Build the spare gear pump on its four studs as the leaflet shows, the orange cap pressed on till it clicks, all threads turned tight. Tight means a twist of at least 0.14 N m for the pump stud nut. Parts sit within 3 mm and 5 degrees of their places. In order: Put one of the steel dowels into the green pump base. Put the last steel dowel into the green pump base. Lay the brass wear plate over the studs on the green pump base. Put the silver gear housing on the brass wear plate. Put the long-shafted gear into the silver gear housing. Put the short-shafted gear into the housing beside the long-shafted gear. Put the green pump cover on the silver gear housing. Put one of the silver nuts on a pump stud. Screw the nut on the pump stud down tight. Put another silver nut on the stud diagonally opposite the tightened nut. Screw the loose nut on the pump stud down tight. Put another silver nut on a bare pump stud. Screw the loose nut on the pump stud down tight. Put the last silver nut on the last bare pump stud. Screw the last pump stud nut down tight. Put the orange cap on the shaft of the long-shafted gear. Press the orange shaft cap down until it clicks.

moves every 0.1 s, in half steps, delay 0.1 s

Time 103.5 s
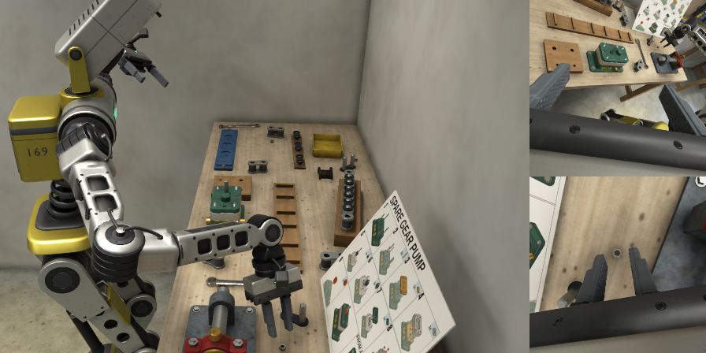C528 R511694447518593468412500452028e437633433 L420619626569547445459463417110e350657661

hold
R502504498500494500500
R504512496500490500500
R506524495500488500500
R506534495500488500500
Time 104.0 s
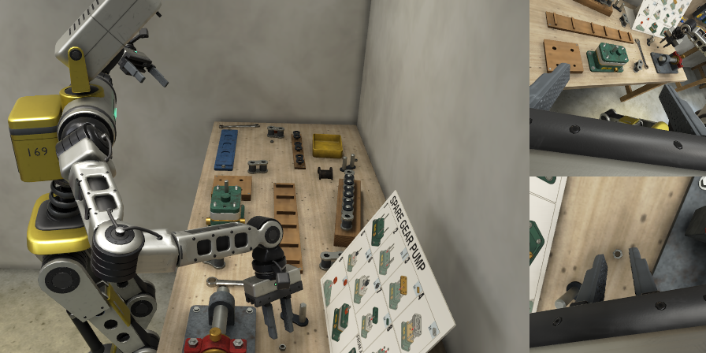C528 R512695446519593468414500449028e437633433 L420619626569547445459463417110e350657661

R504534496
R502526496
R502520496
R502516498
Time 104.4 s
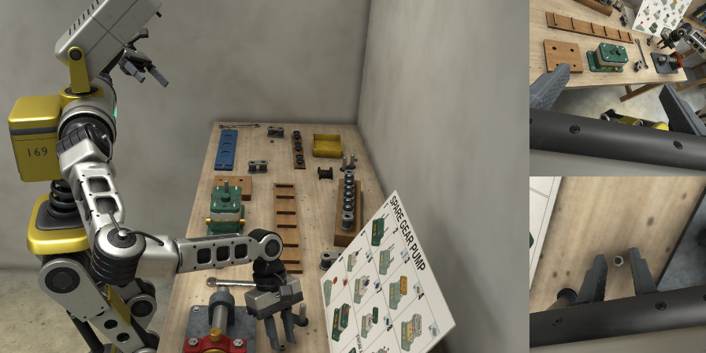C528 R513702445520593469417500444028e437635433 L420619626569547445459463417110e350657661

hold
R500502500500500500472
hold
hold
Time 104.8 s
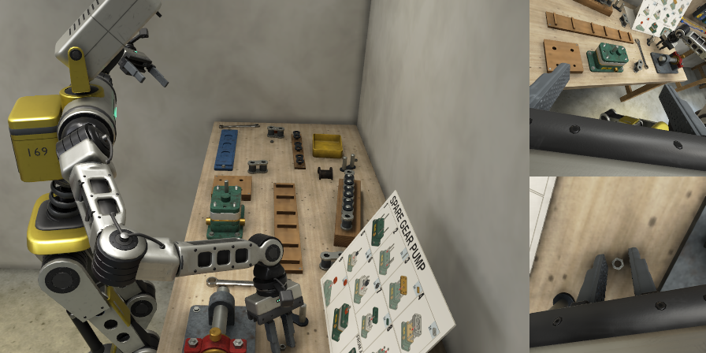C528 R513704445520593469417500444013e437636434 L420619626569547445459463417110e350657661

hold
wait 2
R502486500
R502472500
R500458500
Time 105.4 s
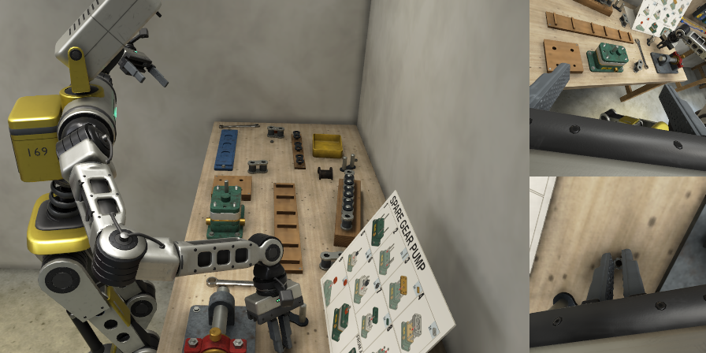C528 R513703445520593469417500444012e437636433 L420619626569547445459463417110e350657661

R498452500
R500444500
R500442504500498500500
R496452522500494502500
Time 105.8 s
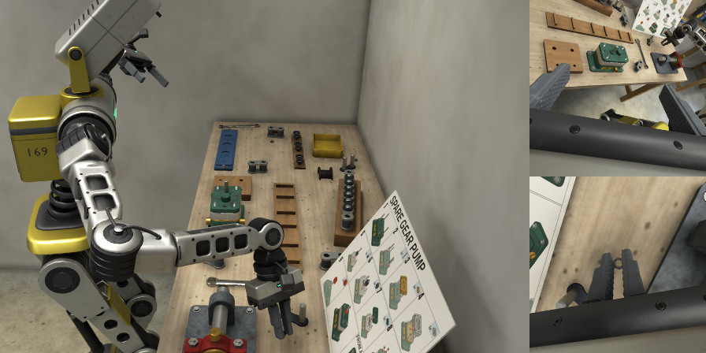C528 R513692445521593469417500444012e437632432 L420619626569547445459463417110e350657661

R490464543500490504500
R485470575502482504500e512500505
R479470601504474504500
R476474614503468506500
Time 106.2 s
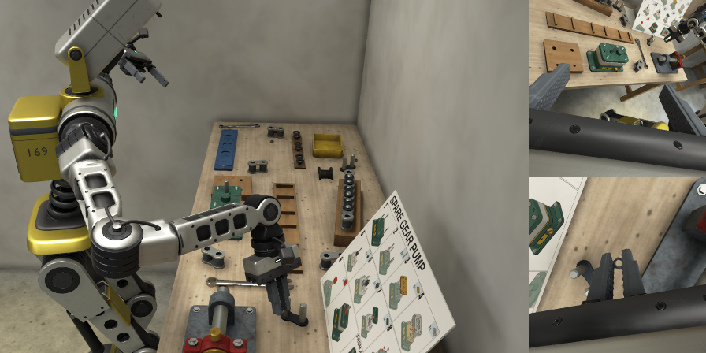C528 R511683455521593472422499438012e438630432 L420619626569547445459463417110e350657661

R475480620505464506500
R475482622505462506500
R473484622504460504500
R473486622504458504500
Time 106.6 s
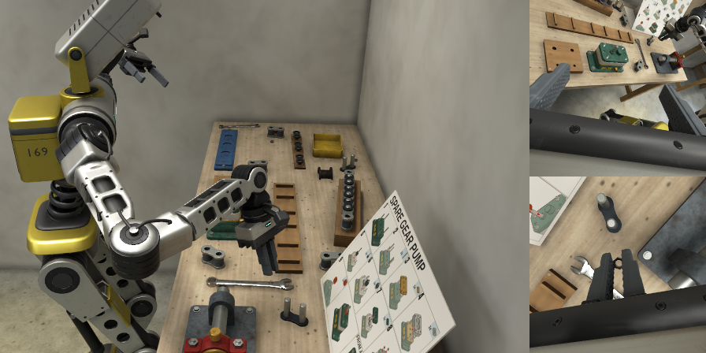C528 R506678480524595480441498419012e445636438 L420619626569547445459463417110e350657661

R475486622504456502500
R475488622504454502500e551514555
R475490624504454500500e555500559
R473492624504454498500e555492561
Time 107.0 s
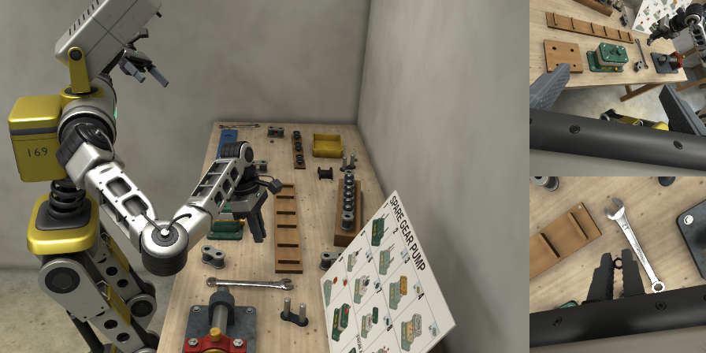C528 R500675507527596491471499404012e456642449 L420619626569547445459463417110e350657661

R473492624504454498500e552494569
R473492622502456498500e552488575
R473496622502458496500e547492582
R475498622503460494500
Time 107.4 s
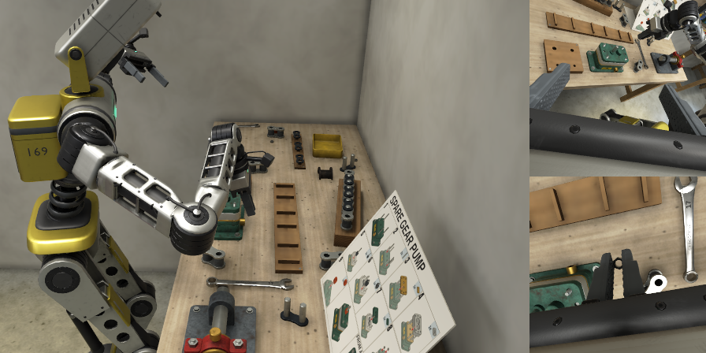C528 R494673534529596502505501400012e468640464 L420619626569547445459463417110e350657661

R475498622503462494500
R473502620503464494500
R474506614503468494500
R480508597501476494500
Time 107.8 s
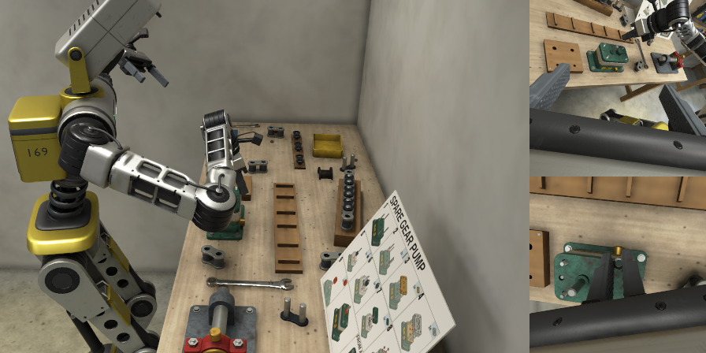C528 R489673561531594512533501406012e475640485 L420619626569547445459463417110e350657661

R483512575500482496500
R490516549502488498500
R494518528502492498500
R497512514
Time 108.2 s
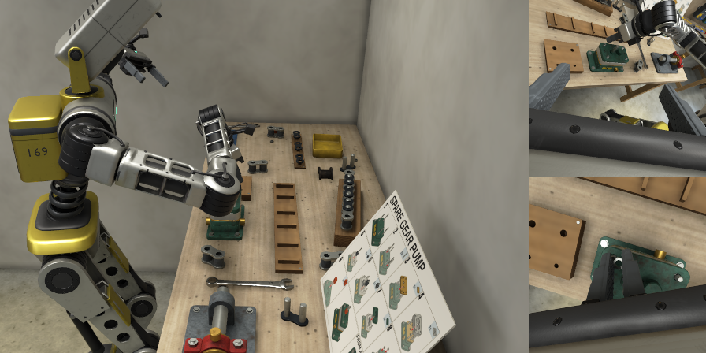C528 R485676578532593516547500412012e476641499 L420619627569547445459463417110e350657661

hold
hold
hold
R500502498
R502506498
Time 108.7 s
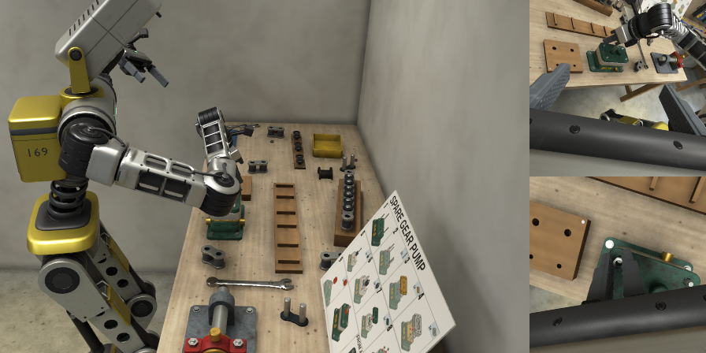C528 R484677580532593518548500412012e476642500 L420619626569547445459463417110e350657661

R502508500
R500510500
R500508500
R500508500
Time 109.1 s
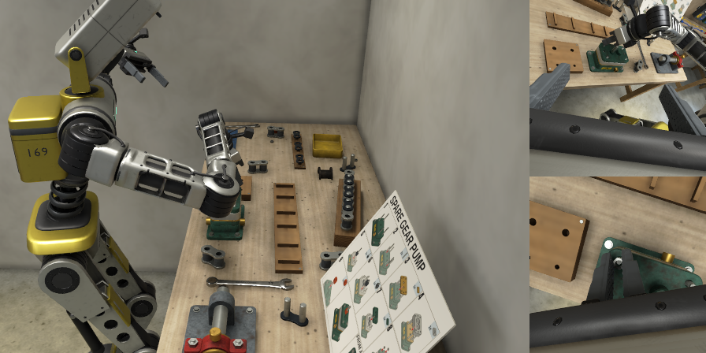C528 R485679580532593518548500412012e476643500 L420619626569547445459463417110e350657661

R500508500
R500508500
R500506500
hold
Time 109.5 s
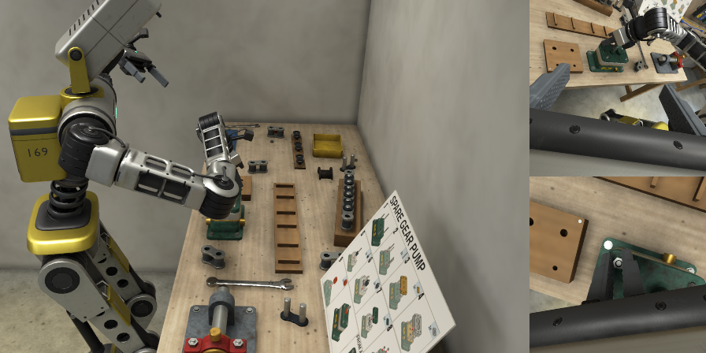C528 R485681580532593518548500412012e475643500 L420619626569547445459463417110e350657661

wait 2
R500504498500502500510
R500504498500502504500
R498502498490500519500
R494498497481496534500
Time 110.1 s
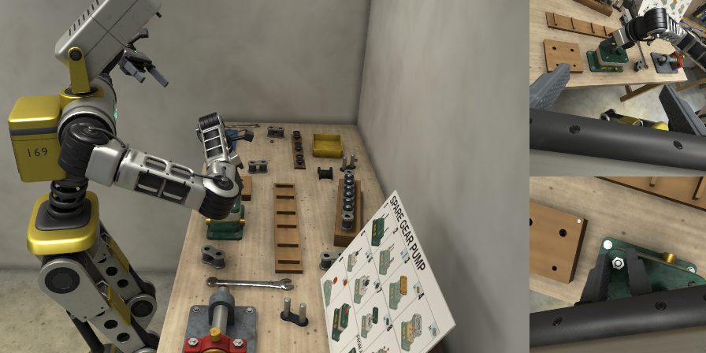C528 R485681580531593517548500412022e475644500 L420619626569547445459463417110e350657661

R492498499474478540500
R492500497473456538500
R496502498482426523500
R498502500493402507500
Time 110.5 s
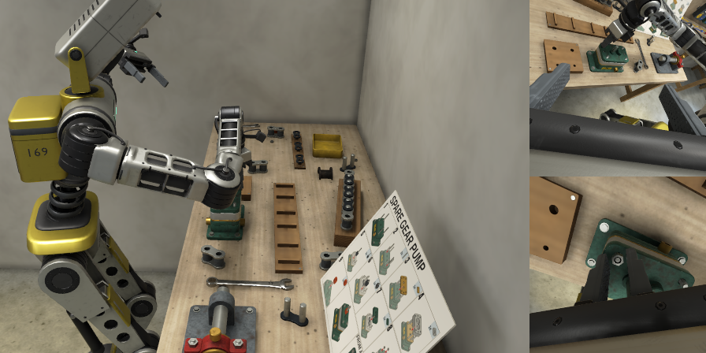C528 R483681579503600502562500421022e476640507 L420619626569547445459463417110e350657661

R500500500500390500500
R500500500502388498500
R500500500502388498500
R500500500500386500500
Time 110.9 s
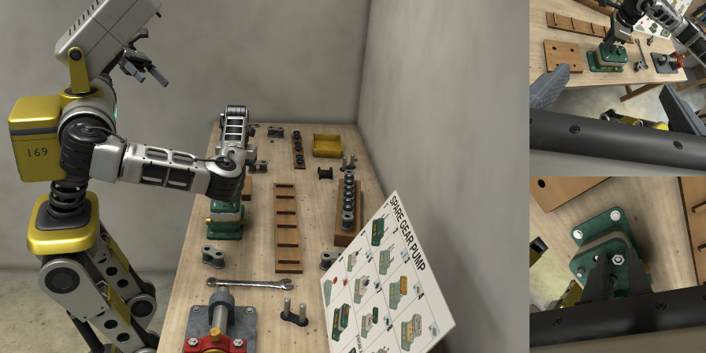C528 R483681579500600500599500487022e477636508 L420619626569547445459463417110e350657661

R502498500500386500500
R500500500500388500500
R500500500500388500500
R500500500500388500500e500496496
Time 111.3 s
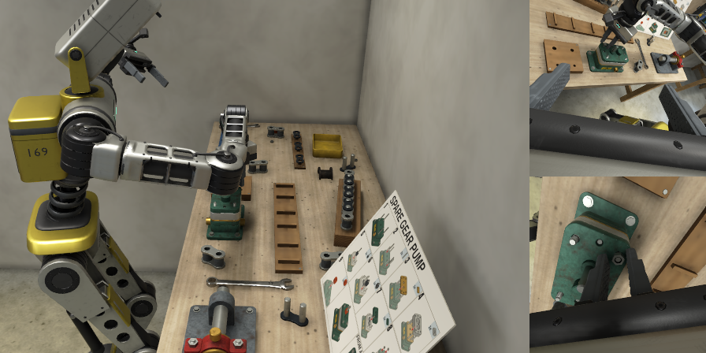C528 R483681579500600500575500566022e478632507 L420619626569547445459463417110e350657661

R500500500500388500500
R500500498500388500500
R500500500500388500500
R500500500502396500500
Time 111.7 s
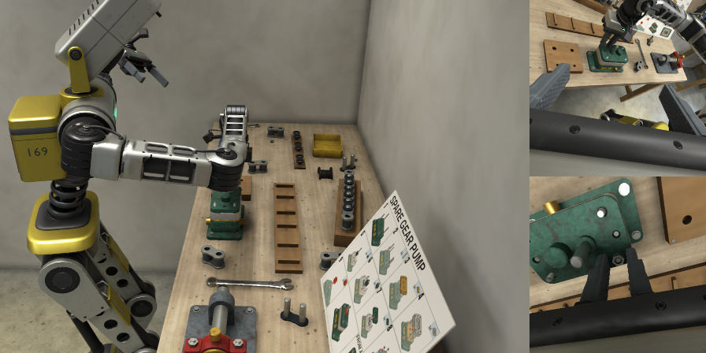C528 R483681579500600500501500600022e478630507 L420619626569547445459463417110e350657661

R500500500500434500500
R500500500500476500478
hold
R500500500500508500500
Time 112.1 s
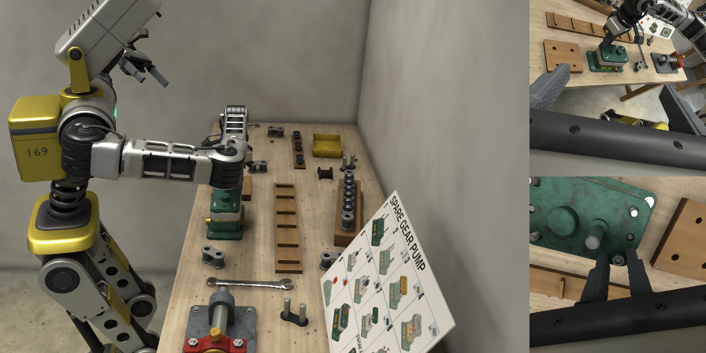C528 R483681579500600500452500588016e479629507 L420619626569547445459463417110e350657661

R500500500500546500500
R500502500500588500500
R500502500500608500500
R500502500500610500500
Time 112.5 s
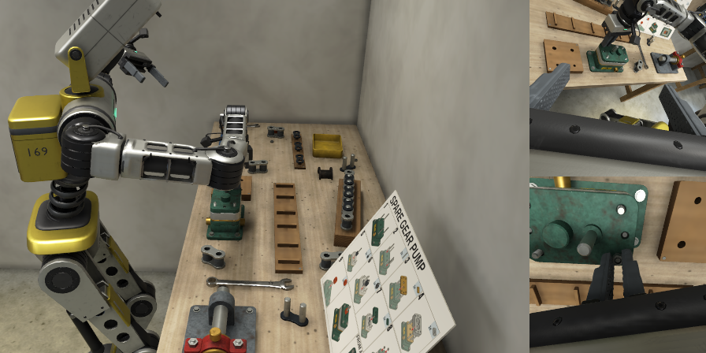C528 R483681579500600500484500599012e479629507 L420619626569547445459463417110e350657661

R500502500500610500500
R500502498500610502500e496520502
R500502498500610502500
R500502498498610500500
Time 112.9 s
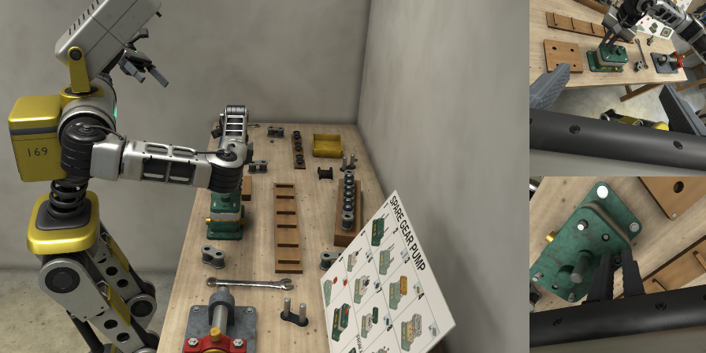C528 R483681579500600500562500579012e478632507 L420619627569547445459463417110e350657661

R500502498498610500500
R500502498500612500500
R500502498500610500500
R498502498498610502500
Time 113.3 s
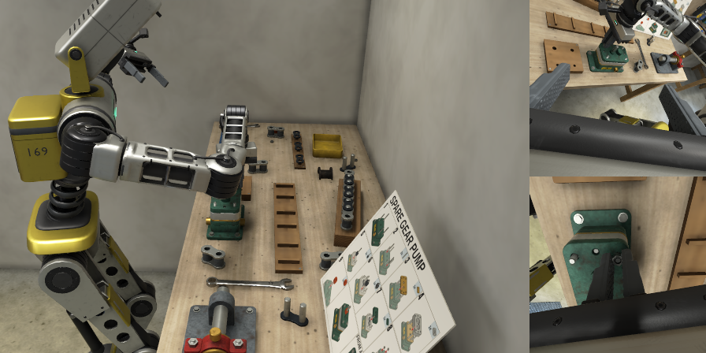C528 R483681579500600501600500508012e477635508 L420619627569547445459463417110e350657661

R498502498500610502500
R498502498500610502500
R498502498498610502500e498504500
R498502498498610502500
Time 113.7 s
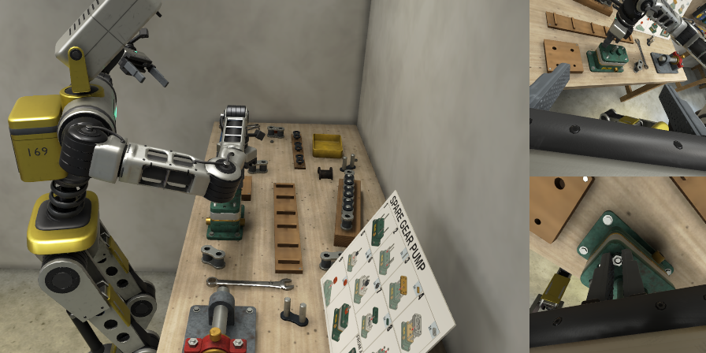C528 R483682579500600501573500432012e476638508 L420619627569547445459463417110e350657661

R498502498500610502500
R496502498500610502500e502498498
R496502500498610502500
R496502500498610502500
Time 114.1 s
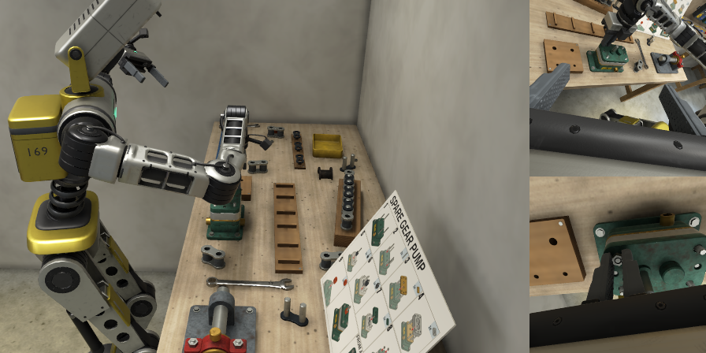C528 R484682579500600501499501400012e476638508 L420619626569547445459463417110e350657661

R496502500500610502500e500500500
R498502500500610502500e502492498
R498502500500610502500
R498502500500602500500
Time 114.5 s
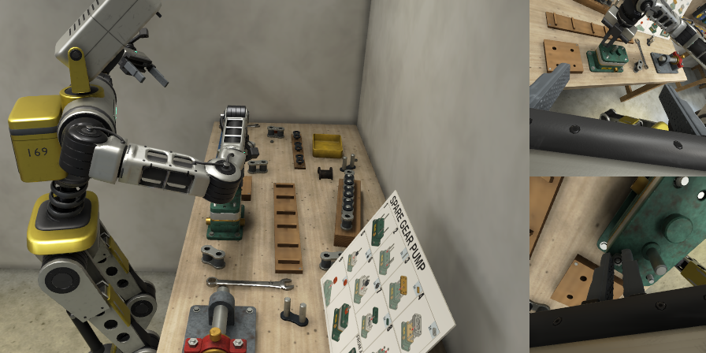C528 R483682579500600500426500433012e476638508 L420619626569547445459463417110e350657661

R498502502500564500500
R498502502500524502500
hold
hold
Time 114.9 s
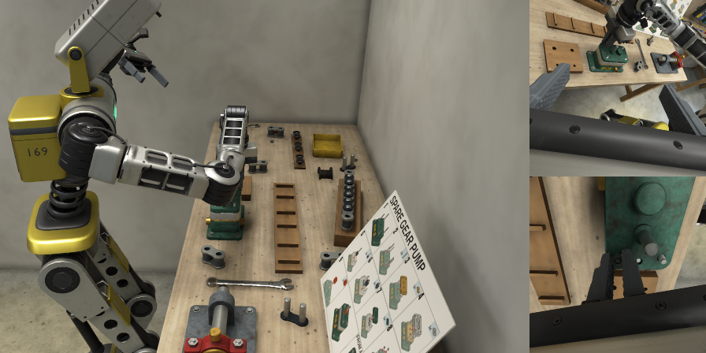C528 R483682579500600500403500477012e476640508 L420619626569547445459463417110e350657661

R498502502500498500510
R498502502500490500500
R500502500500450500500
R500498500500408500500
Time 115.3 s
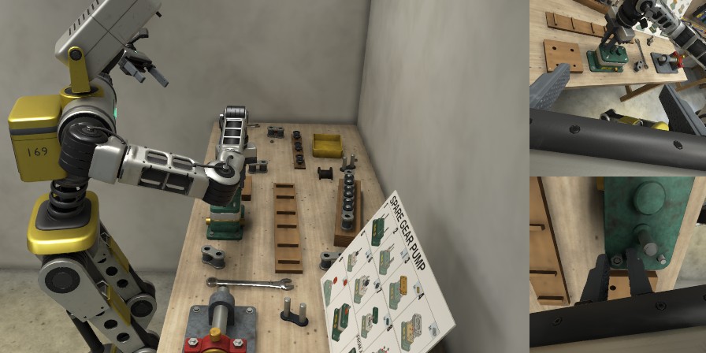C528 R483682579500600500403500474022e476640508 L420619626569547445459463417110e350657661

R500498500500388500500
R500498500500384500500
R500500500500384502500
R502498500500384500500
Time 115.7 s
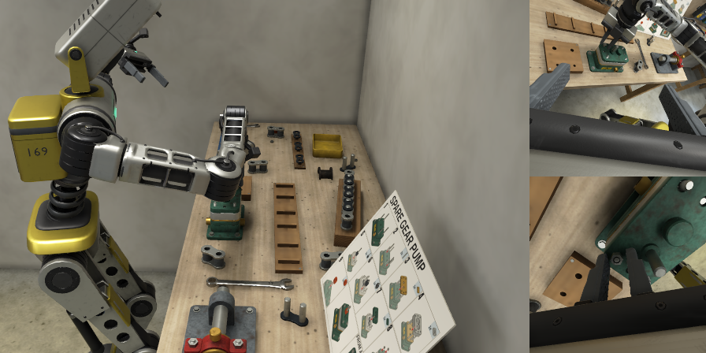C528 R483682579500600500448500414022e477636508 L420619626569547445459463417110e350657661

R500500500502384500500
R500500500502384500500
R500500500500384500500
R500500500500384500500
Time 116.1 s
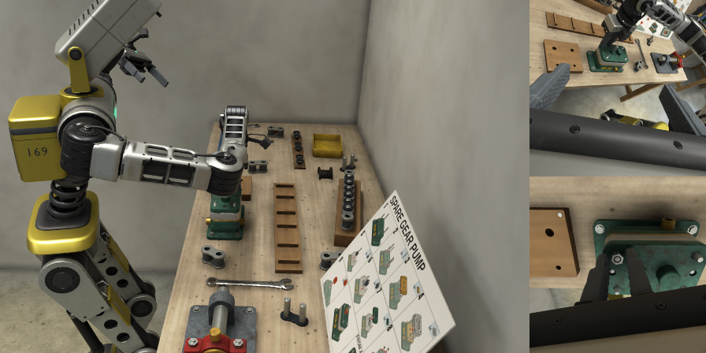C528 R483682579500600500532500405022e478633507 L420619626569547445459463417110e350657661

R500500500500384500500
R502500498500384500500
R500500500502384500500
R500500500502384500500
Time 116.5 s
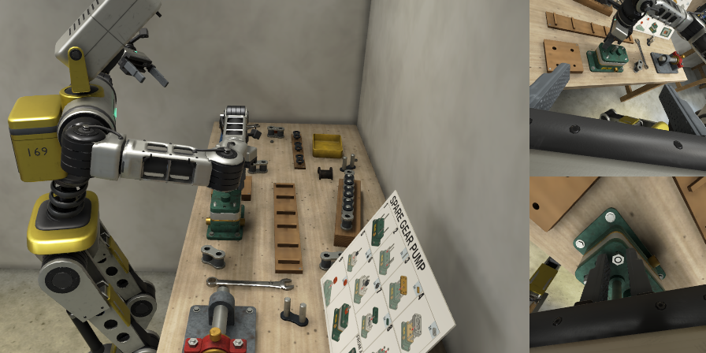C528 R483682579500600500593500464022e478630507 L420619626569547445459463417110e350657661

R500500500500384500500
R500498500500384500500
R500500500500382500500
R500500500500382500500
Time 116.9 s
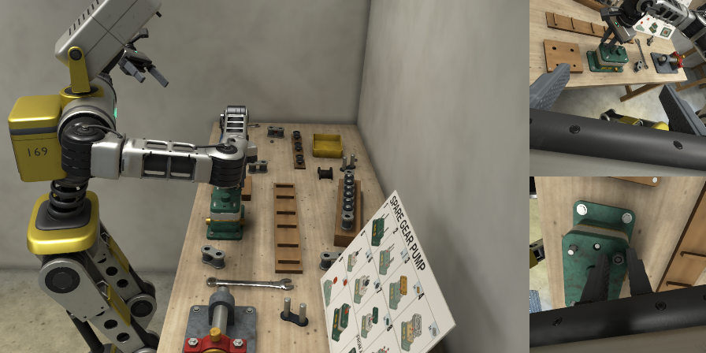C528 R483682579500600500588500548022e479627507 L420619626569547445459463417110e350657661

R500500500500384500500
R500500500502384500500
R500500500500384500500
R500500500500384500500
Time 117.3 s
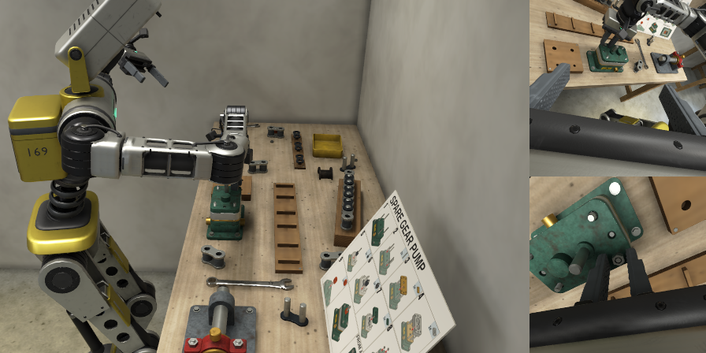C528 R483682579500600500519500598022e479626507 L420619627569547445459463417110e350657661

R500500502500384500500
R500500500500392500500
R500500500500432500500
R500500500500476500478
